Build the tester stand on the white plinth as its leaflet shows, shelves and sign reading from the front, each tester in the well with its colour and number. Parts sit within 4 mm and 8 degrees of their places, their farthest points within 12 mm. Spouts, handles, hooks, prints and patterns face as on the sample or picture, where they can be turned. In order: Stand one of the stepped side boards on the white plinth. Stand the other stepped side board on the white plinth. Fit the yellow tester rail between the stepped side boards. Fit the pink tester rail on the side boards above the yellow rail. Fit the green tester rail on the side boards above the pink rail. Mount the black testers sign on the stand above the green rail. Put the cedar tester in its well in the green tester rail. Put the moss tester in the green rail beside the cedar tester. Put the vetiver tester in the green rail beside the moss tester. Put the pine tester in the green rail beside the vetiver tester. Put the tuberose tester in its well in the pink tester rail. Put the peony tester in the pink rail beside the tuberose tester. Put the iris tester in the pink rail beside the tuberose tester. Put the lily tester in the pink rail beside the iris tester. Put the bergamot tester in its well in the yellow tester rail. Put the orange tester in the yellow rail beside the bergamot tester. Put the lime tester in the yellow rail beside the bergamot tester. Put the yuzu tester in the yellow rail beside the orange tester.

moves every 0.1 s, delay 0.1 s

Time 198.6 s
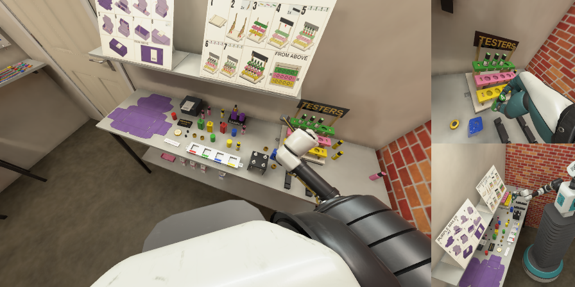C555 R596634349506595532591481537006t515532624i515561625m506545563r490542556l478542551e601606251 E486555

R552494518503511496500
R552491519503510496500
R551488520502510497500
R548483524500510499500
R546479527498509501500
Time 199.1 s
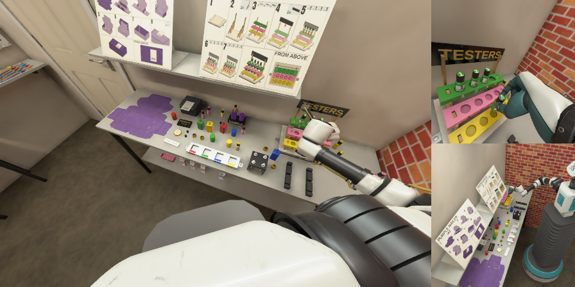C555 R625630360518593533595475518006t516532624i515561625m506545563r490543556l478542551e616582262 E486555

R542477529497508503500
R538478530497506504500
R529488529498504506500
R519499525499501506500
R508507515499500504500
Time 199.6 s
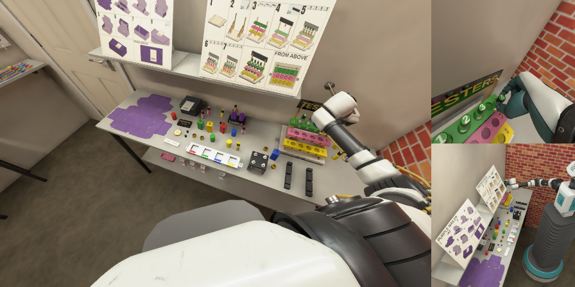C555 R643623374512595528598484510006t516532624i515561625m506545563r490543556l478542551e608590276 E486555

R500510505
R497507500
R498501499501500499500
hold
hold
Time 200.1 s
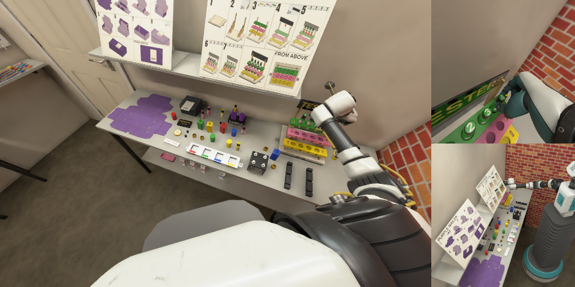C555 R643626375511595528598485510006t516532624i515561625m506545563r490543556l478542551e605593278 E486555

hold
hold
hold
R499498498
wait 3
R498499499500499499500
R498501499501498497500
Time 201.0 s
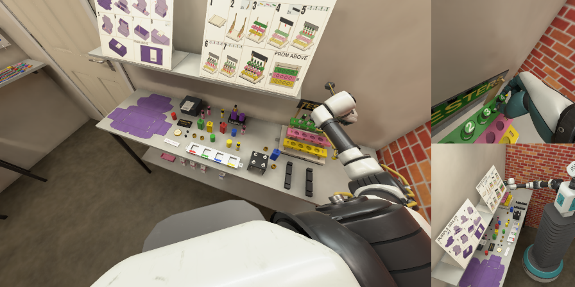C555 R643626375512595528598485510006t516532624i515561625m506545563r490543556l478542551e605593277 E486555

R498504499
R498507499t500508498
R499507499
R499506500
hold
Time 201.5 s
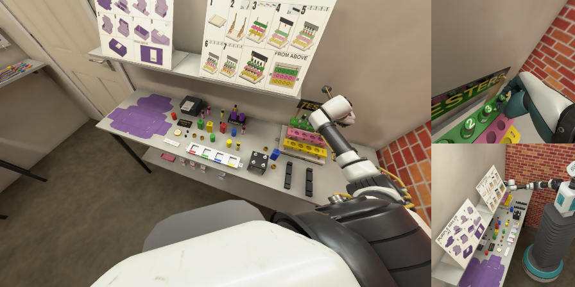C555 R643629375513595529598483512006t515532624i515561625m506545563r490543556l478542551e604595277 E486555

hold
R499499499
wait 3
R499499499t500506498i501494498
Rt500502499i500498499
Rt500499500i500501500
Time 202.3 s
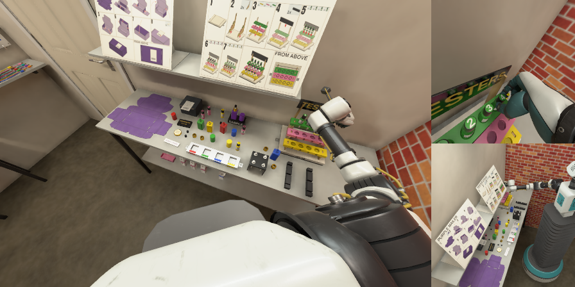C555 R643630375513595529598483512006t515532624i515561625m506545563r490543556l478542551e604595277 E486555

Rt500497500i500503500
Rt500495500i500505500
Rt500492500i500507500m500500502r500498503l500499504
Rt500495500m500499507r500497504l500499503
Ri500503500m500499509r500498506l501498506
R499496499r500499503l500499503
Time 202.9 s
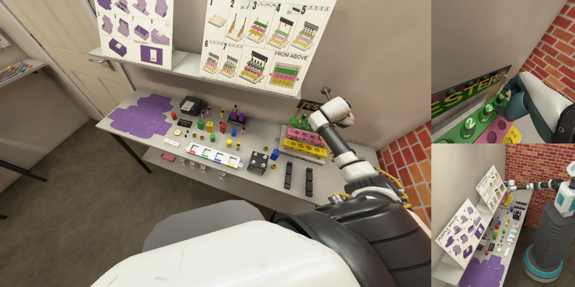C555 R643630375513595529598483512018t515524624i515569625m506544567r490541559l478541554e604595276 E486555

R499487500m500500502r500500502
R498481497499500499500m500500502r500500502l500500502
R493489484493498495500m500500502
R485506470486496491500r500500502
R473522468484494490500r500500502l501500502
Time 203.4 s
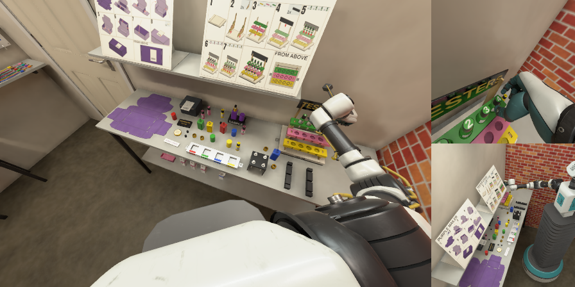C555 R642627371517596524597479514018t515524624i515570625m507543573r490540563l478539558e607593273 E486555

R462531475486491491500r500500502
R453530485488490494500r500500502
R447524491490489497500
R442515496491489499500
R441510498492489500500
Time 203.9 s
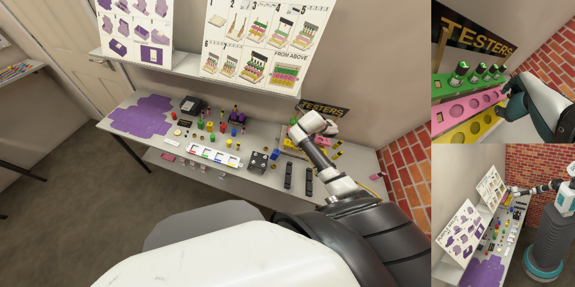C555 R622640361526596506590474534018t515524624i515570625m507543574r490540566l479539559e592611269 E486555

R441506500494490501500
R444503500494491502500
R451501501495492503500
R460500501496493502500
R472499500497495502500
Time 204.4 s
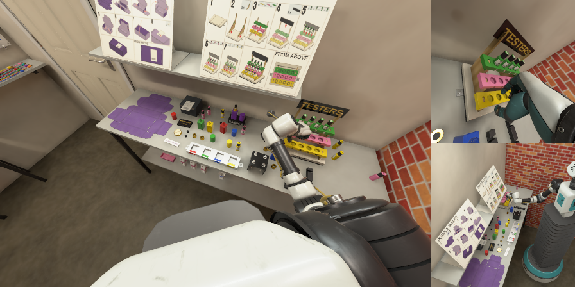C555 R597642361523597500584480550018t515524624i515570625m507543574r490540566l479539560e574621271 E486555

R481499499498497501500
R491499499
hold
R499498500
hold
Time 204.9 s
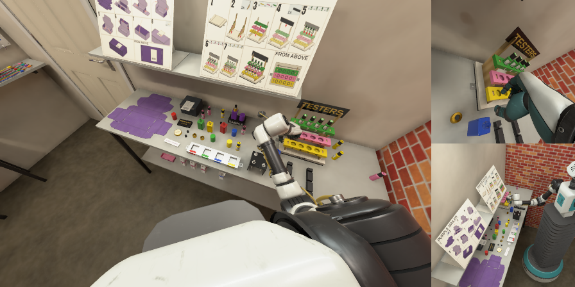C555 R589643361522598499582482554018t515524624i515570625m507543574r490540566l479539560e567624272 E486555

hold
B502501504
B506503514
B512506529
B519509544
B524512556
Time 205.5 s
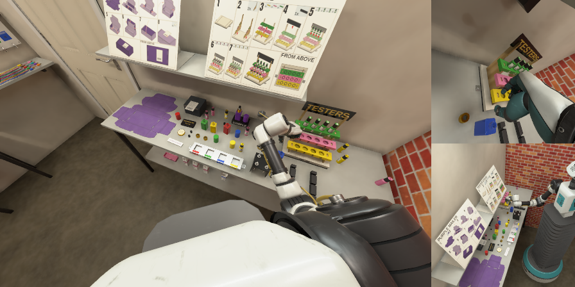C555 R588642362522598499582482554018t515524624i515570625m507543574r490540566l479539560e564624276 E486555

B528514566
R498499501500500500500 B530515572
B530515572
B529515569
B526513563
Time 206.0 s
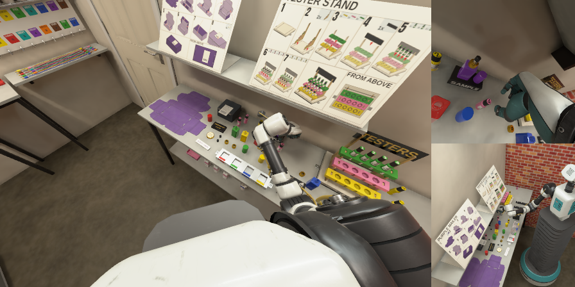C555 R588643361522598499582483554018t515524624i515570625m507543574r490540566l479539560e564624274 E486555

B522511554
B517508541
B511506526
B505502511
hold
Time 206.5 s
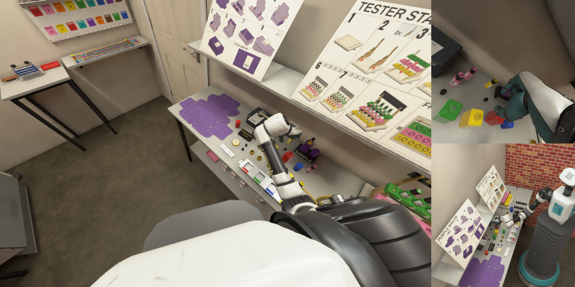C555 R589643360522598498582482554018t515524624i515570625m507543574r490540566l479539560e568624270 E486555

hold
hold
hold
hold
R499501509498496497500
